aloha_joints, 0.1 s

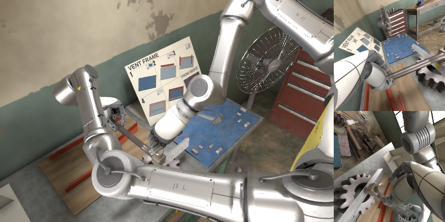R joints 118 27 -114 123 29 -34 70, 492 167 235, 42 -3 -91, 7 100 0, 32, tips 13 18 134, 17 83 135, 7 47 80, -11 44 71. L joints 68 34 -40 61 103 -95 -51, 701 153 176, -26 2 -97, 6 100 0, 6, tips 16 -35 134, 17 -65 135, 7 -48 67, -11 -47 60. Torso joints 781. Base. Camera 177 543 834, 44 -58 -68, -79 -61 0
[1.181, 0.597, -0.706, 1.071, 1.791, -1.666, -0.888, 0.05, 0.016, -0.035, 0.134, 0.017, -0.065, 0.135, 0.007, -0.048, 0.067, -0.011, -0.047, 0.060, 2.051, 0.478, -1.993, 2.142, 0.499, -0.586, 1.215, 0.30, 0.013, 0.018, 0.134, 0.017, 0.083, 0.135, 0.007, 0.047, 0.080, -0.011, 0.044, 0.071, 0.781, 0.000, 0.000, 0.000]

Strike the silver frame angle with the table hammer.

[1.182, 0.598, -0.706, 1.073, 1.791, -1.667, -0.886, 0.00, 0.019, -0.074, 0.115, 0.025, -0.028, 0.114, 0.007, -0.048, 0.067, -0.011, -0.047, 0.060, 2.050, 0.477, -1.993, 2.137, 0.500, -0.584, 1.213, 0.30, 0.013, 0.018, 0.134, 0.017, 0.083, 0.135, 0.007, 0.048, 0.080, -0.011, 0.044, 0.070, 0.781, 0.000, 0.000, 0.000]
